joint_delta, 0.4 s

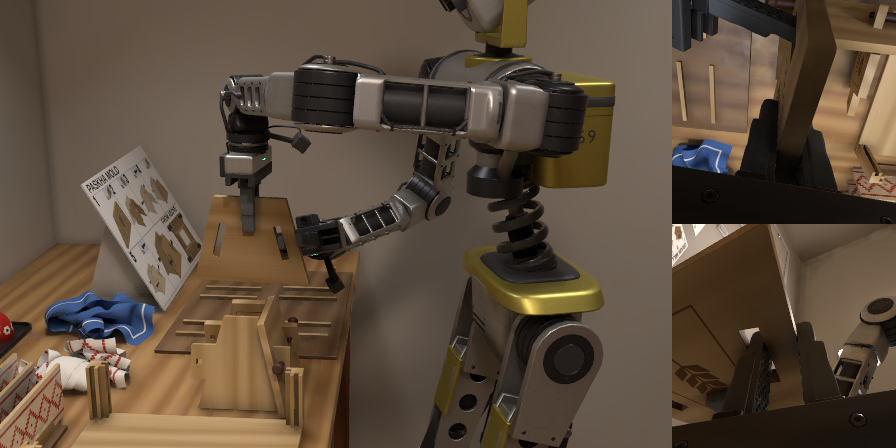R joints -8 34 -30 112 -27 32 70, 361 -40 986, 45 85 27, -89 39 25, 20. L joints 96 2 -97 81 97 -84 57, 427 -63 1014, 0 0 -100, 35 94 0, 11. Torso joints 467. Base. Camera 524 1278 1388, -17 -95 -27, -98 17 0

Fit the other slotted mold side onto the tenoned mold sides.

R497503503501502502500510 L500500500500500500500489 B500500500
